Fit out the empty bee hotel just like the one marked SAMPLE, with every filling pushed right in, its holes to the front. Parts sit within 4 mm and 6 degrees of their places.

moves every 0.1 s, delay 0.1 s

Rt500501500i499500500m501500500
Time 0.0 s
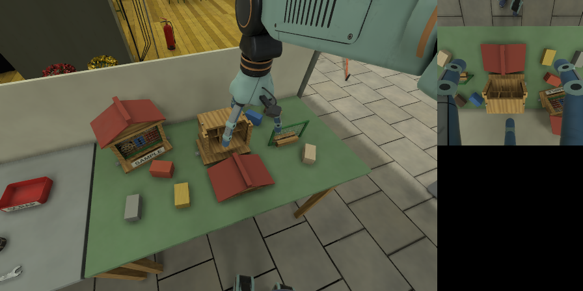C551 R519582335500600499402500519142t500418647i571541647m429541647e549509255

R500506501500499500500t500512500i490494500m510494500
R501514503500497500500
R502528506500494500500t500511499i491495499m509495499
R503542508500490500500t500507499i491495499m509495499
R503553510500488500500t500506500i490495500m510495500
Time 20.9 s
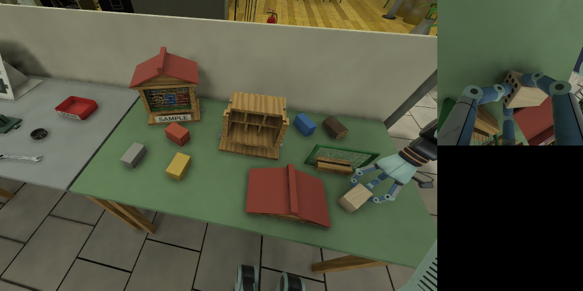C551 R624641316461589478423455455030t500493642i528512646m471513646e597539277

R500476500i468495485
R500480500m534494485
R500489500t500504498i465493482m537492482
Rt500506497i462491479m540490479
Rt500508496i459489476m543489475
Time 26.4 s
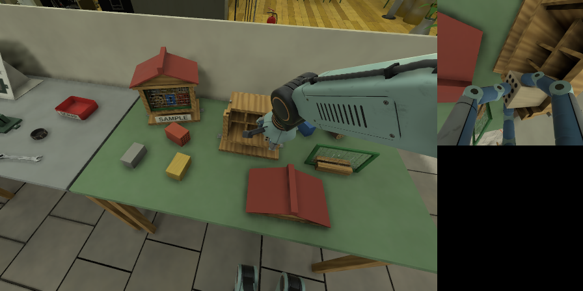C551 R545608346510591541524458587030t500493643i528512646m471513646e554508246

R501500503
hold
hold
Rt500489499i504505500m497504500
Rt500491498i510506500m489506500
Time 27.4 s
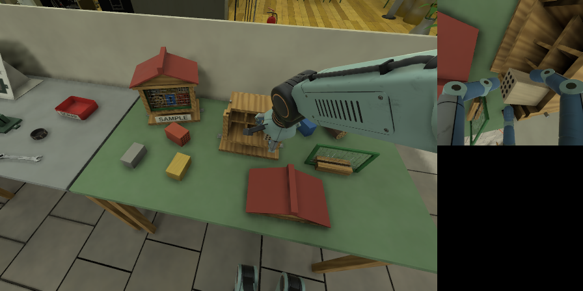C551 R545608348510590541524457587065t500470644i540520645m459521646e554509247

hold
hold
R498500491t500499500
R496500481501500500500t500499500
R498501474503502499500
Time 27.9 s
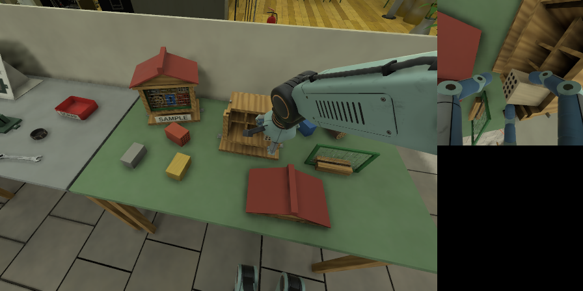C551 R544608345511591541524458587067t500460646i536520646m464521646e554508246

R502502473505504498500
R509505476507506497500
R513506483509507496500
R512504495508506497500
R509503507505503498500
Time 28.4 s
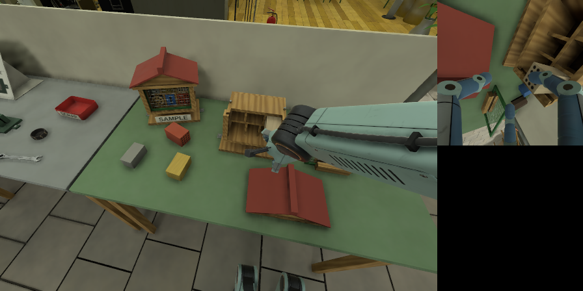C551 R548609334519584551529446579067t500459646i536520646m464521646e556506235

R508502516502502499500
R506501521
R505500523
R505500524i500502501
R505499524i500501500
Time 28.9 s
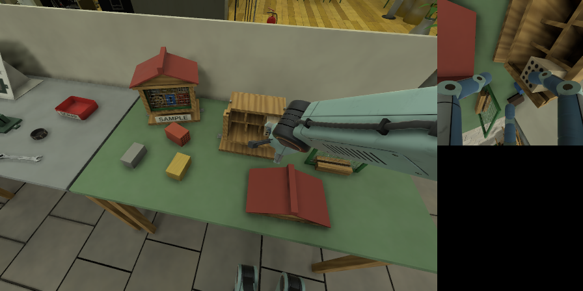C551 R552610343521582553531443576066t500459646i536520646m464521646e555507242

R505499523i500501500
R505500519
R504500515
R502499511
R502500508
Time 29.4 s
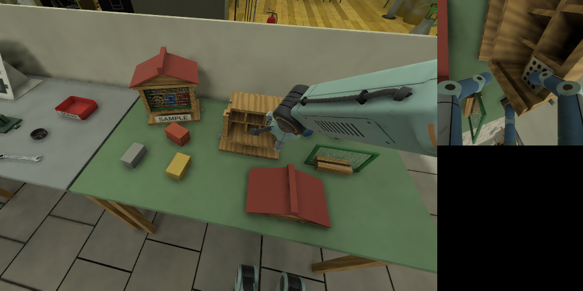C551 R554610354521582553531443576067t500459646i536521646m464521646e554509250

R501500505
Ri501502501
Ri503504502
Ri504506502
R500500499t500494500i507506500m496503500
R498499491t500487500i516511500m489507500
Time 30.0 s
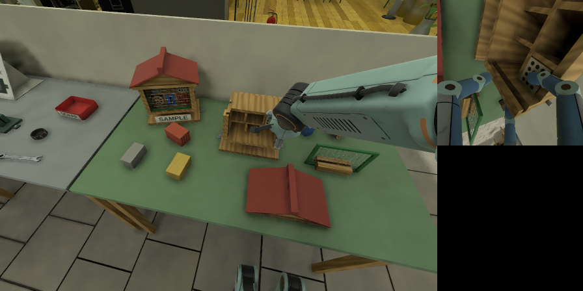C551 R555610356521582553531443576065t500459646i534518646m464521646e554510252

R496496480i517512499
R492493465t500492500i510506500
R489491455500499500500i502501500
R486492455500495500500i498498500
R483496464499489500500
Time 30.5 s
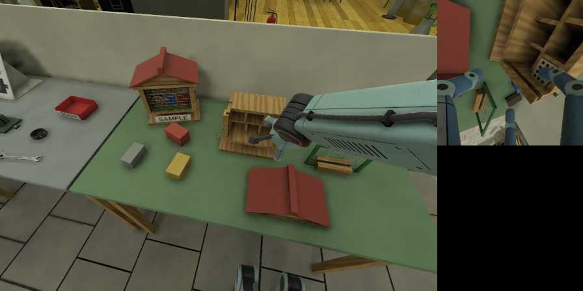C551 R552607342521582553530442576094t500446647i550529646m453527646e555506239

R479501480497482500500
R478504494497477500500
R479506502497476500500
R482506503498479500500
R485505504499481501500
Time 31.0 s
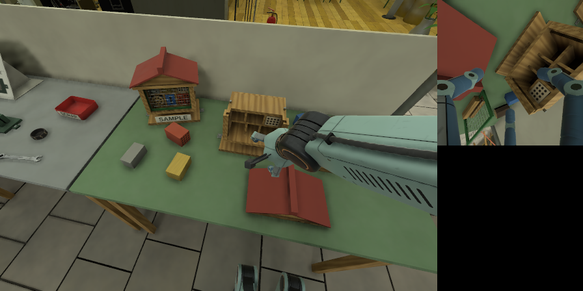C551 R542607332506583555507445583093t500446647i548527646m453527646e558505230

R486504504499483500500
R486504504498483500500
R485504503498483500500
R485504504499482500500
R483505504499480499500
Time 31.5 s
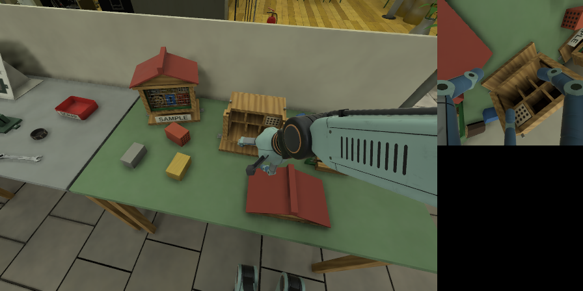C551 R532610334485585550476448582093t500446647i548527646m453527646e556505234

R480506505498477499500
R477507506498472499500
R472508508498466498500
R467509509498462498500
R464510510498460497500
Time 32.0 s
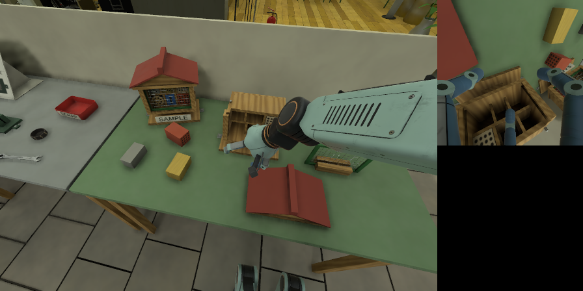C551 R520613337466587535439451562093t500446647i548527646m453527646e554508245

R464510510499459497500
R464511510499459497500
R463511510499458497500
R463510510500459497500
R463510509501460497500
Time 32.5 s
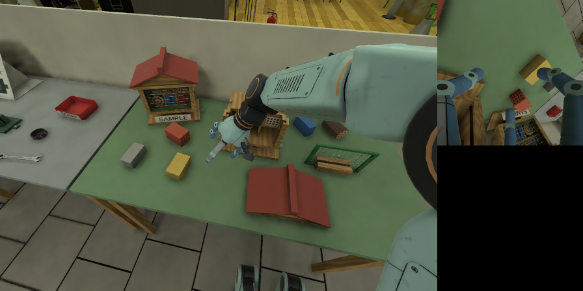C551 R499619341457590501410457502093t500446647i548527646m453527646e547518268

R463511509501460497500
R462511509501459497500
R463511509502460498500
R465510508502463498500
R469508507502468498500
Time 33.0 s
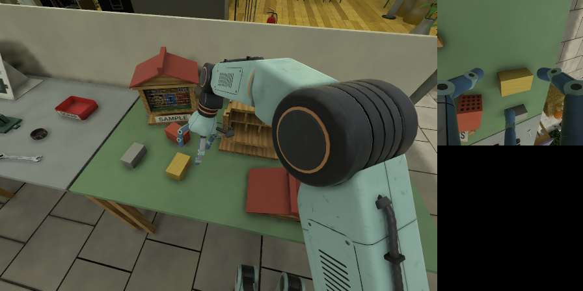C551 R482624345471593476428462442093t500446647i548527646m453527646e532537287

R475507505502474499500
R483505503502482500500
R489503502501489500500
R495501501501495500500
hold
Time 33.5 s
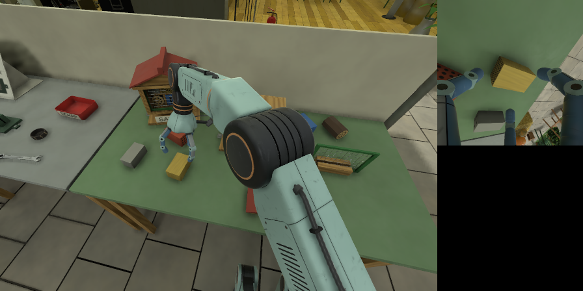C551 R468628348488594468465466413093t500446647i548527646m453527646e519553294

hold
R500500501500500500500
hold
R500500500
Rt500511500i501501500m498501500
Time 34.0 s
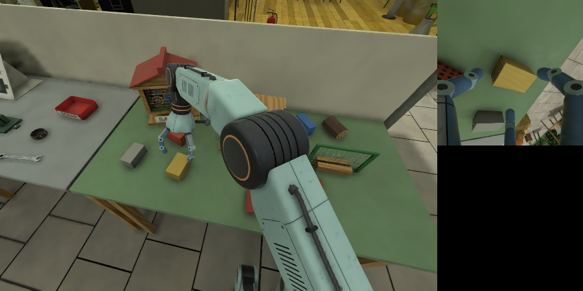C551 R468628348488594468467466412093t500446647i548527646m453527646e518553294

Rt500515500
hold
hold
hold
hold
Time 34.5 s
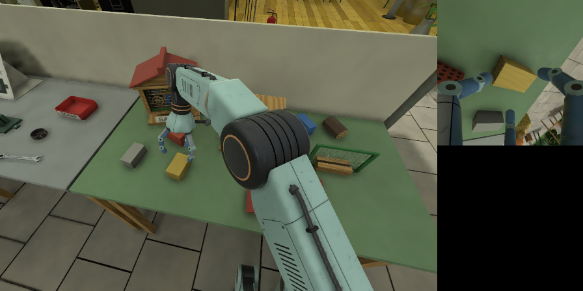C551 R468628348488594468467466412085t500460647i548528646m451528646e518553294

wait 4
R499512500
R498523499
R499524500
R500520500
R500512500
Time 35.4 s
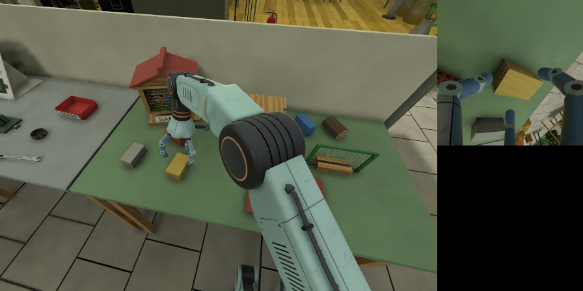C551 R467635348488594468467466412085t500460647i548528646m451528646e518555295

hold
hold
hold
R500503500t500512500i489494500m511494500
R500507500
R500507500t500512500i489494500m510494500
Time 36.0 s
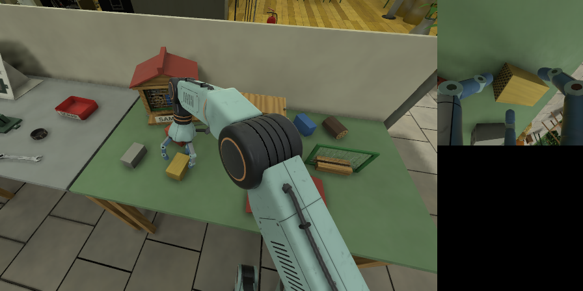C551 R467639348488594468467466412081t500463647i547527646m453527647e517556295

R500505500i490494500m510494500
Rt500505500i490494500m510494500
Rt500504500i490494500m510494500
Rt500503499i497498499m503498499
R500501500t500512495i484491495m516491495
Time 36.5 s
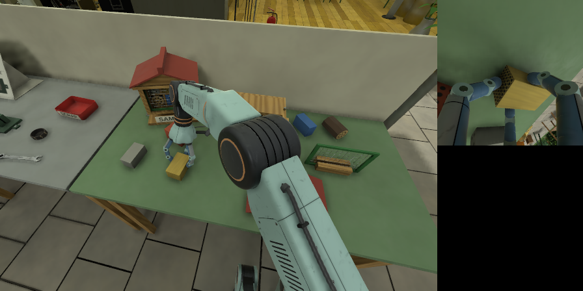C551 R467641348488594468467466412052t500476647i534519647m466519647e517557296

Rt500522489i471484487m529484487
Rt500525486i465481482m536481482
Rt500520488i465484482
Rt500512494i464488483m537488483
Rt500507497i463490483m538490483
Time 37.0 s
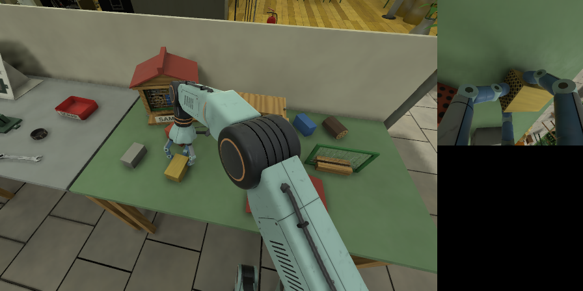C551 R467641348488594468467466412037t500490640i532512645m467512645e517557296

Ri462491482m538490482
Rt500507496m538491482
Ri461492482m539491482
Rt500506497
Rt500505497i461493482m538492482
Rt500504498i462494483m538493483
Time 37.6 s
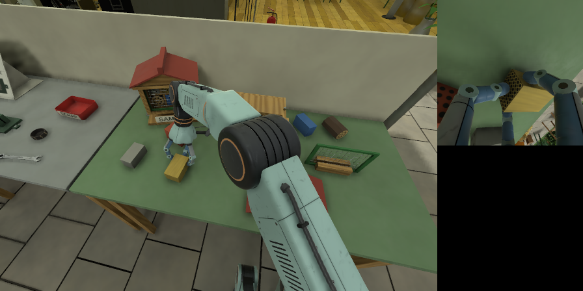C551 R467641348488594468467466412037t500490641i532512645m467513645e517557296

hold
Rt500490501i484499496m516499496
Rt500489499i516509502m484509502
Rt500491497i517509502m483510502
Rt500487499i517509501m483509501
Rt500484504i514509499m487509499
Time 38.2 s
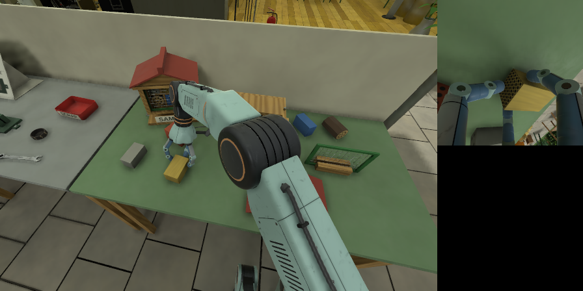C551 R467641348488594468467466412058t500481640i541518647m458518647e517557296

Rt500485506i505507499m496506499
Rt500490505i500505499m501505499
Rt500495503i497502500m503502500
Rt500497502i497501500
Rm501500500
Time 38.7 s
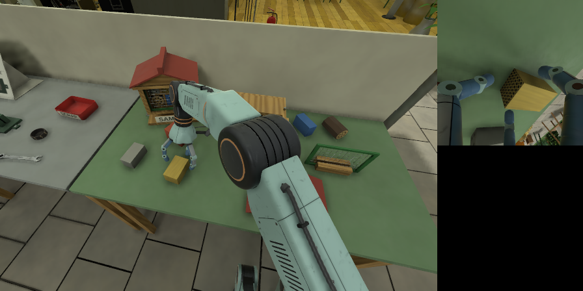C551 R467641348488594468467466412085t500462646i550527646m450528646e517557296

hold
hold
R500491500
R500481500
R500473499
R500470500
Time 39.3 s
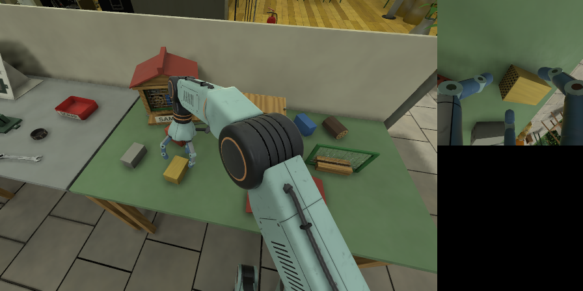C551 R467636348488594468467466412085t500461646i549528646m451527646e518556295

R500475500
R500483500
R500491500
hold
hold
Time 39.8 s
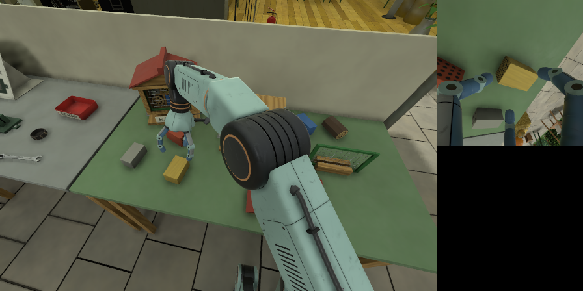C551 R467626348488594469467466412085t500461646i549528646m451527646e518552293

R498506494
R496512489
R496520491
R498525496
R500523499
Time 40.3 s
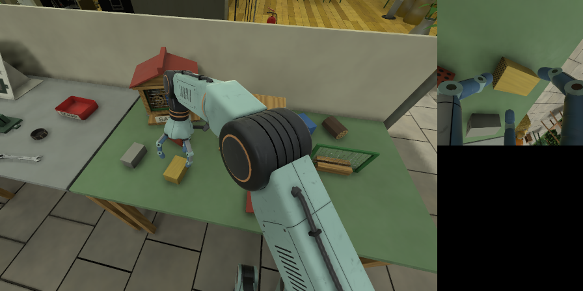C551 R466632344488594468467466412085t500461646i549528646m451527646e518551293

R500516500
R500508500
hold
hold
hold
R500503500t500511500i489494500m511494500
